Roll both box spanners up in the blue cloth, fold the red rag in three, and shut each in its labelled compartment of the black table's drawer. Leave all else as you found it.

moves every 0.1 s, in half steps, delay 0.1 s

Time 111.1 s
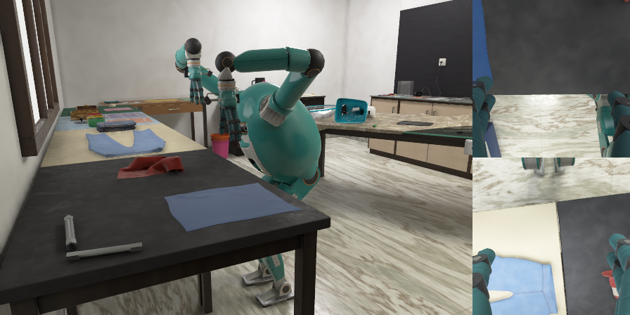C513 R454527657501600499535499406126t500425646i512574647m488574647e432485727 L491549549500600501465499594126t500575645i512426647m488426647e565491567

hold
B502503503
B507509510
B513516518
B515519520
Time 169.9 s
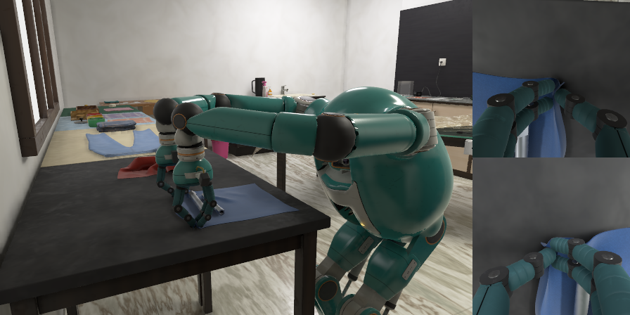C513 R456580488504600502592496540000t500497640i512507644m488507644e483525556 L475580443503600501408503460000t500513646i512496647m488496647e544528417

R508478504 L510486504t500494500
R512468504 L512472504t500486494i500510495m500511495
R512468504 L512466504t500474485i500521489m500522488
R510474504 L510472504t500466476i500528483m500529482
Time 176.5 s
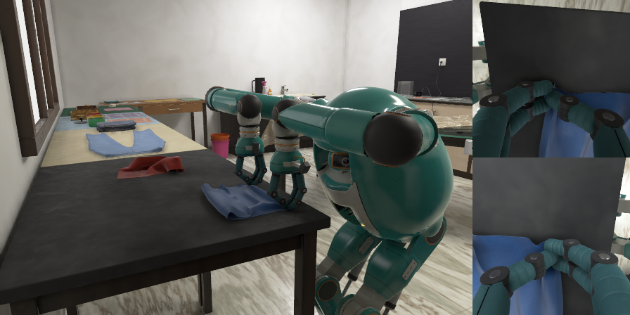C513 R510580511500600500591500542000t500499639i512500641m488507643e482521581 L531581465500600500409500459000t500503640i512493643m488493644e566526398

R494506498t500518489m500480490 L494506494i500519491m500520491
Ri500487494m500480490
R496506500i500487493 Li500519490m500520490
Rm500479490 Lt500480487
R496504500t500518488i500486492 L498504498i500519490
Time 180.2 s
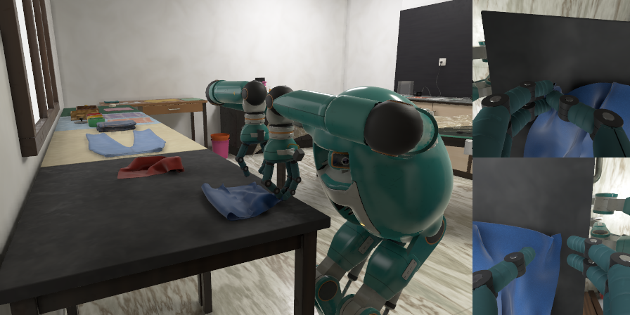C513 R514572511500600500591500541036t500473646i512526647m488526647e483516579 L527573463500600500409500459000t500503640i512494644m488494644e566522399

R508542488
R502530496t500501500m500499500e498510494
R498514500t500506499i500495499m500495499
R496512500t500513496i500490497m500489497
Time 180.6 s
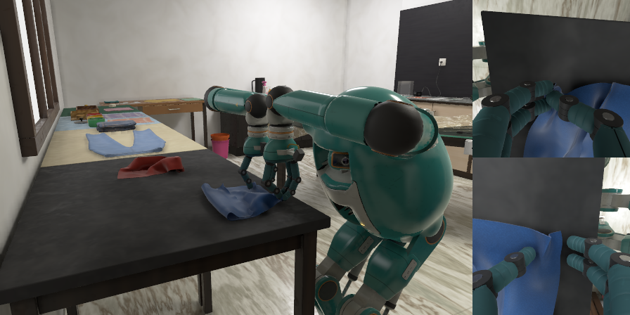C513 R516579508500600500591500541035t500473645i512526647m488526647e482520575 L527573463500600500409500459000t500503640i512494644m488494644e566521399

R494512498t500522492i500482495m500482495
R492510498t500523490i500482494m500480494 L498500500
R492506500t500525487i500479492m500478492
R494504500t500518492i500483494m500483494
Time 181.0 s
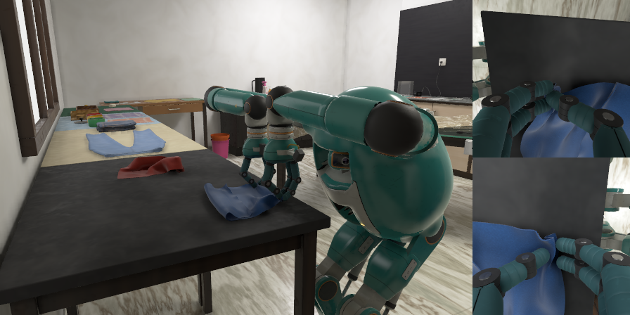C513 R515581508500600500591500541001t500492639i512511642m488511642e482520575 L527573463500600500409500459000t500503640i512494644m488494644e566522399

R494502498t500516492
R492504498t500517491m500484493
R492506498t500519490i500481492m500482492
R492506498
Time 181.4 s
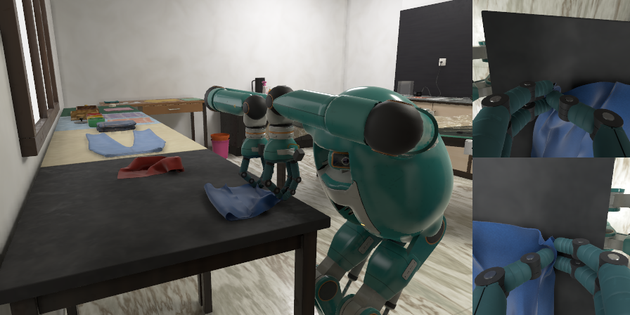C513 R514580507500600500591500541000t500494639i512511643m488509643e482520575 L527573463500600500409500459000t500503640i512494644m488494644e566521399

R492506498t500519489i500480491m500481491
R490506498i500479491m500480491
R490506498t500520488
R492506498
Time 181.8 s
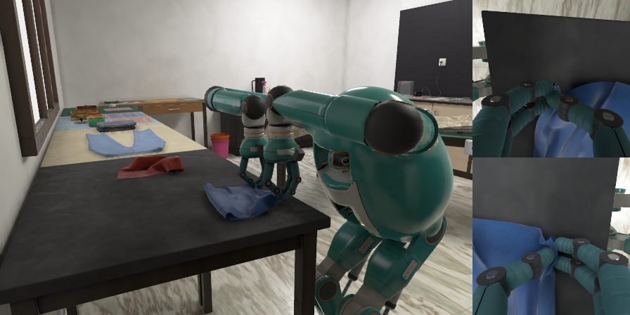C513 R513580507500600500591500541000t500495640i512511644m488509644e482521575 L527573463500600500409500459000t500503640i512494644m488494644e566521399

Ri500478490m500480490
hold
hold
R496506500
R492498500
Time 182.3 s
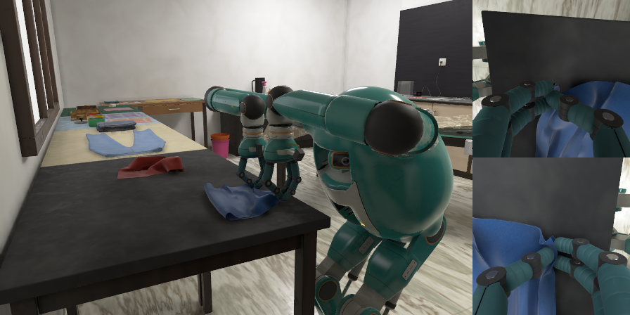C513 R512580506500600500591500541000t500494640i512511644m488509644e482521575 L527573463500600500409500459000t500503640i512494644m488494644e566521399

R490488498
R488474496t500521487m500480490
R488466494
R488470496i500478489m500480490
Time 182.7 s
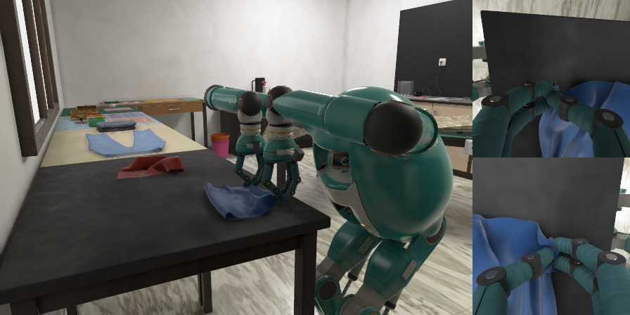C513 R510576506500600500591500541000t500494641i512511645m488508644e482519575 L527573463500600500409500459000t500503640i512494644m488494644e566521399

R492476496
R494486498
hold
Rt500522487
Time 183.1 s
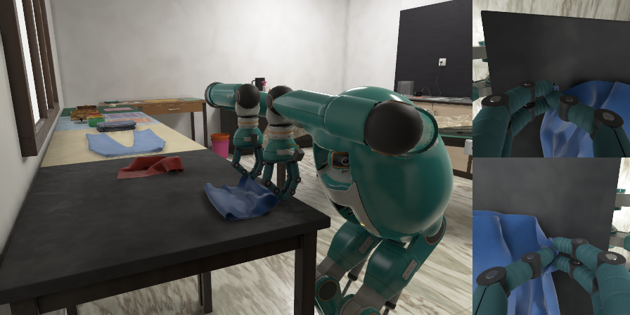C513 R508572505500600500591500541000t500494641i512510645m488508644e482517575 L527573463500600500409500459000t500503640i512494644m488494644e566521399

hold
R500498500m500479489 L498498500
R492482502 L488484496
R480462503 L474464491
R462444501500502502500 L452446485
R442436496498504504500e510466512 L433438478500504502500
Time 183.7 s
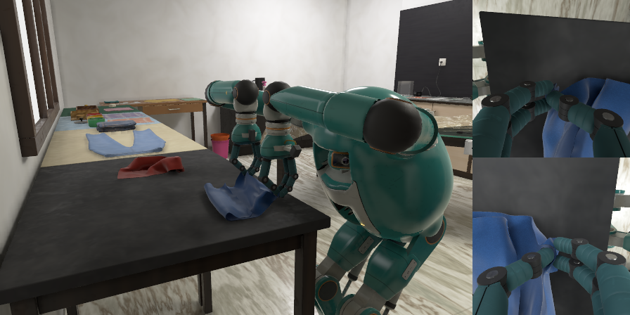C513 R506568505500600500591500541000t500494641i512511645m488508645e483516577 L524569462500600500409500459000t500503640i512494644m488494644e565520399

R422458488498508506500 L415456470498508506500
R409486478498512510500t500522486 L405482467496512510500t500479487
R401510469496512514500 L399506465494512512500i500519490
R399522469496512516500 L399520465494512514500
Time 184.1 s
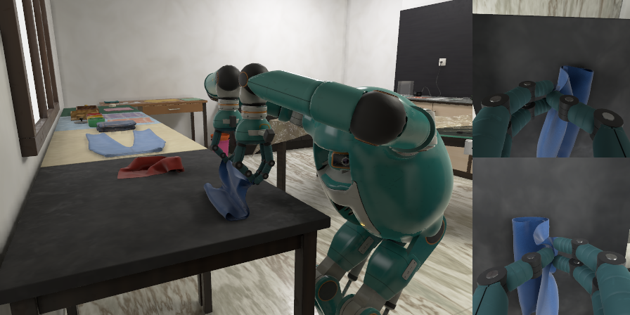C513 R491559503496600499593504535000t500494641i512511645m488508645e484512577 L506560457496600499407496464000t500503640i512494644m488494644e560518404

R417536476496508514500e494520486 L413536472494510516500i500520489m500520489
R435546480496504512500e496518494 L429548476496504514500m500521489
R448552485496502512500 L445552480496502512500e490520506
R458550487496500512500 L456552485496500512500e492520504
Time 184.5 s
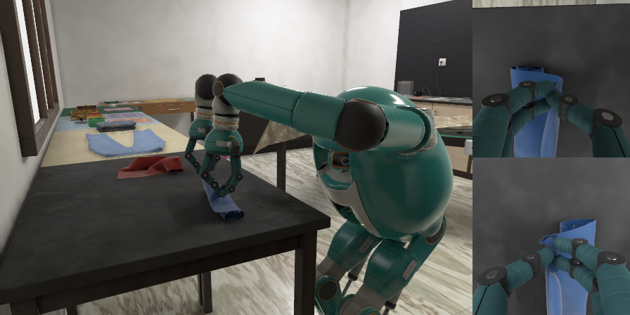C513 R472566497487599496595514529000t500494641i512511645m488508645e483516574 L487567451487599496405486470000t500503641i512494644m488493644e554522408

R466538489 L466538489496500510500t500479486
R476532493498500506500i500478489 L476536491498500506500t500479487i500519490
R486516496t500510494i500489495m500491495 L484516494t500491494i500508495m500509495
R492506498t500486503i500511501m500513501 L492506496t500517503i500485501m500486501
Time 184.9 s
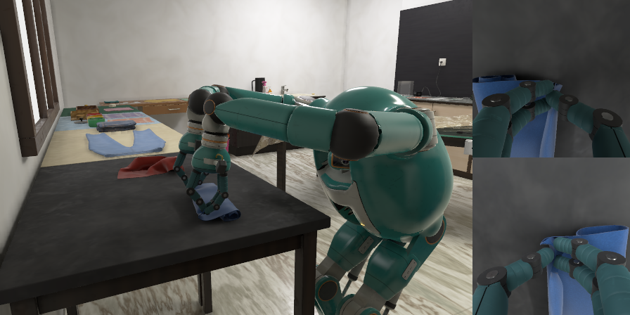C513 R465575494481598494594520529000t500494641i512511645m488508645e482519573 L479575448481598494406480471000t500503641i512494644m488494644e552526409

R494500500t500468505i500527502m500529502 L496500498t500535504i500471502m500471502
R494500498t500464504i500530502m500532502 L494500498t500538505i500467502m500467502
R488502496t500477502i500520501m500521501 L486502498t500524502i500477501m500478501
R480502493t500491500 L480500493t500509500i500490500
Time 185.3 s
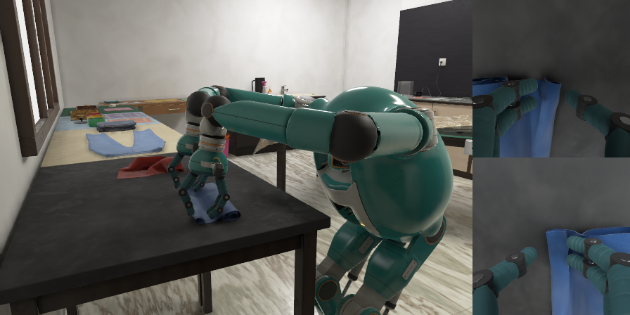C513 R463575494480598494594521529045t500468646i512531647m488531647e482520573 L478576447481598494406480471044t500531645i512471646m488471647e551527409

R476488491m500502500 L476488493
R480470493 L480472493
R504458502502500496500 L504460500502500498500
R530458513502500492500 L532456507502500494500
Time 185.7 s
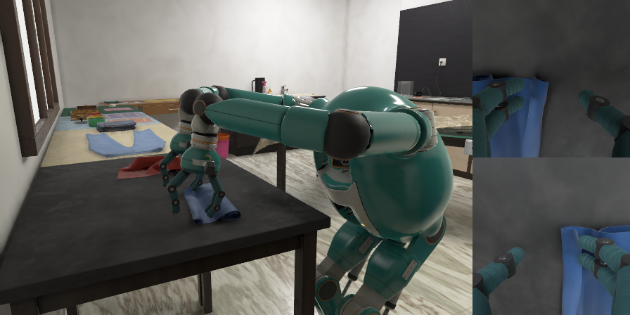C513 R458572493480598494594521529062t500460646i512539647m488539647e482519570 L473574446481598494406480471062t500540645i512461646m488461647e549526412

R555468524502500488500 L558468514504500488500
R571482530504500484500 L576482518504500484500
R577490532506500482500 L584490518504500482500
R577492532506500482500 L582490516506500482500
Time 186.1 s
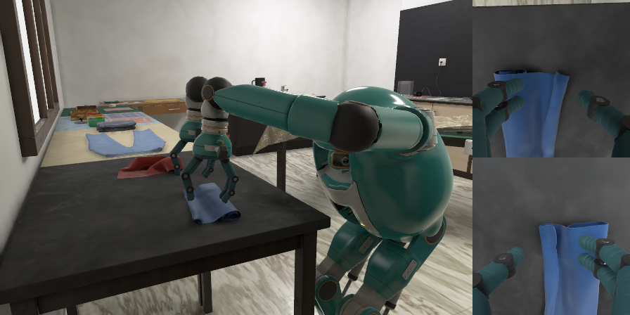C513 R469566497488599496595512529062t500460646i512539647m488539647e483516574 L484567449488599496405488471062t500540645i512461646m488461646e553522409

R563492526504500486500e503488520 L566492514504500484500
R545494519504500488500e504488512 L548496511504500488500
R524496511e500500506 L526498507502500492500e510492496
Re498506498
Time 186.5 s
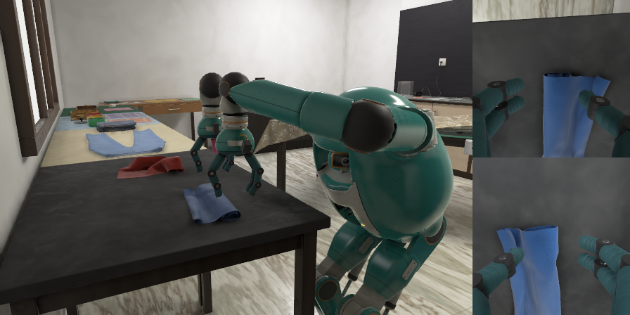C513 R483564503499600500596501530062t500460646i512539647m488539647e483515578 L499565452498600500404498470062t500540645i512461646m488461646e557522405

hold
hold
hold
hold
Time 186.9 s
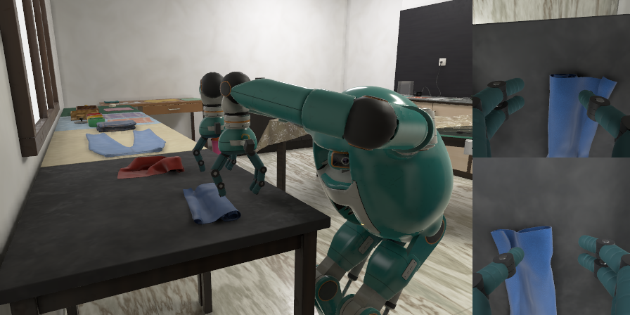C513 R484564503500600500596500529062t500460646i512539647m488539647e483515578 L500565452500600500404500471062t500540645i512461646m488461646e558520405

R492518494 L490516504
R484536488500498500500 L480536507
R476556481 L470554509500498500500
R473562479e494526482 L466560509
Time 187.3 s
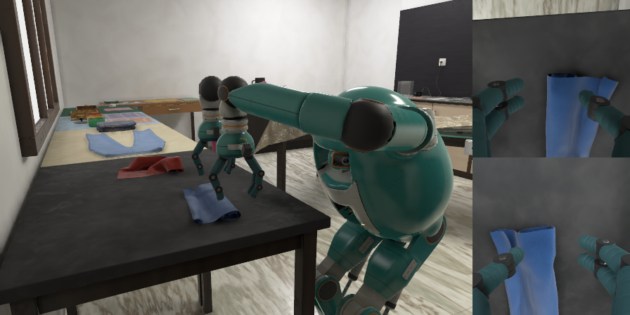C513 R482568502500600500595500530062t500460646i512539647m488539647e482517577 L498569453500600500404500471062t500540645i512461646m488461646e556522406

R480552485 L474552507
R492532492 L488534504
R498518496 L496518502
R500512500 L500512502
